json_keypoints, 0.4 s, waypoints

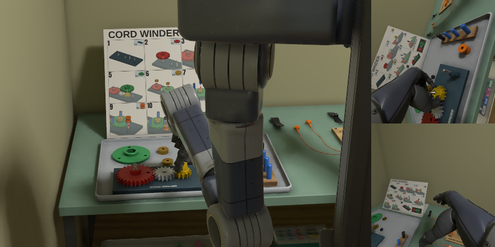R 567 -13 1089, 16 68 -72, 92 15 35, 96, tips 15 -12 123, 21 106 124, 4 106 125, -13 107 122, -28 104 102. L 469 350 852, 13 32 -94, -95 32 -2, 16, tips 15 -25 124, 15 -69 125, 6 -43 74, -10 -40 66, -22 -39 59. Base. Camera -781 150 1499, 91 14 -40, 15 -99 -1
{"right": {"points": [548.2, -94.2, 1174.8, 513.4, -21.4, 1068.6, 620.7, -3.6, 1109.1], "thumb": [14.9, -12.0, 123.1], "index": [21.1, 105.6, 124.2], "middle": [3.9, 106.3, 125.3], "ring": [-12.6, 106.7, 121.6], "little": [-28.1, 104.4, 102.2]}, "left": {"points": [453.1, 311.0, 964.9, 451.7, 355.3, 851.9, 485.9, 343.7, 852.7], "thumb": [14.7, -25.0, 124.3], "index": [15.2, -69.1, 125.5], "middle": [6.1, -43.3, 74.0], "ring": [-9.7, -40.1, 66.0], "little": [-21.7, -39.4, 59.4]}, "base": [0.0, 0.0, 0.000]}

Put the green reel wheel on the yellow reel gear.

{"right": {"points": [548.0, -94.3, 1174.8, 513.4, -21.5, 1068.6, 620.6, -3.8, 1109.2]}, "left": {"points": [452.6, 311.5, 974.2, 450.9, 355.8, 861.2, 485.7, 344.1, 862.0], "thumb": [14.9, -25.2, 124.4], "index": [15.1, -68.8, 125.4], "middle": [6.0, -43.4, 73.5], "ring": [-9.8, -40.5, 65.6], "little": [-21.6, -38.7, 58.7]}, "base": [0.1, 0.0, 0.000]}
